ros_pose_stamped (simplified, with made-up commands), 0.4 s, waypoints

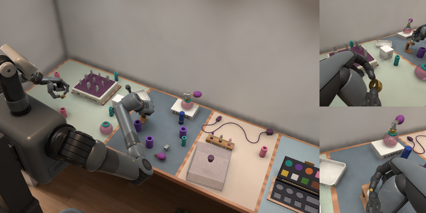R 623 -77 82, 17 47 -87, 78 -60 -17, 0, tips 17 34 107, 24 53 109, 6 44 73, -13 40 65. L 420 287 140, -7 -58 -81, -99 12 0, 10, tips 17 -27 108, 25 -62 109, 6 -45 64, -14 -43 56. Base. Camera -326 -802 1230, 61 40 -68, 56 -83 3
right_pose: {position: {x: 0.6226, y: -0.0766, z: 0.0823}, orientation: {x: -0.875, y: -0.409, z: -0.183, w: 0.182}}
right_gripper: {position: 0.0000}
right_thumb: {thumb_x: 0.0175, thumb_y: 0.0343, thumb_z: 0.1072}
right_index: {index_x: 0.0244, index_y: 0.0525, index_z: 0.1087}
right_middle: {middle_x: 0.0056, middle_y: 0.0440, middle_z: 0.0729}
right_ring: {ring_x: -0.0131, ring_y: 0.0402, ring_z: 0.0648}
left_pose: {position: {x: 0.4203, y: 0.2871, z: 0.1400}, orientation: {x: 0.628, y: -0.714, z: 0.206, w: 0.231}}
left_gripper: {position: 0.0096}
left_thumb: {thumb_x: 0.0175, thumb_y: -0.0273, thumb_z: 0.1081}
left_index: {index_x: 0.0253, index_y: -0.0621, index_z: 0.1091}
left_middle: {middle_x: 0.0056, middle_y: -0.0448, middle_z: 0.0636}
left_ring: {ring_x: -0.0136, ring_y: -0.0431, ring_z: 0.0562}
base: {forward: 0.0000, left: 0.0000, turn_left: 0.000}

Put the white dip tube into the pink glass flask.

right_pose: {position: {x: 0.6152, y: -0.0718, z: 0.1467}, orientation: {x: -0.875, y: -0.409, z: -0.182, w: 0.185}}
right_thumb: {thumb_x: 0.0185, thumb_y: 0.0403, thumb_z: 0.1052}
right_index: {index_x: 0.0244, index_y: 0.0457, index_z: 0.1057}
right_middle: {middle_x: 0.0056, middle_y: 0.0440, middle_z: 0.0681}
right_ring: {ring_x: -0.0132, ring_y: 0.0402, ring_z: 0.0603}
left_pose: {position: {x: 0.4200, y: 0.2866, z: 0.1404}, orientation: {x: 0.628, y: -0.714, z: 0.206, w: 0.231}}
left_gripper: {position: 0.0000}
left_thumb: {thumb_x: 0.0195, thumb_y: -0.0382, thumb_z: 0.1032}
left_index: {index_x: 0.0244, index_y: -0.0504, index_z: 0.1029}
left_middle: {middle_x: 0.0056, middle_y: -0.0449, middle_z: 0.0635}
left_ring: {ring_x: -0.0134, ring_y: -0.0422, ring_z: 0.0561}
base: {forward: -0.0005, left: 0.0000, turn_left: -0.001}
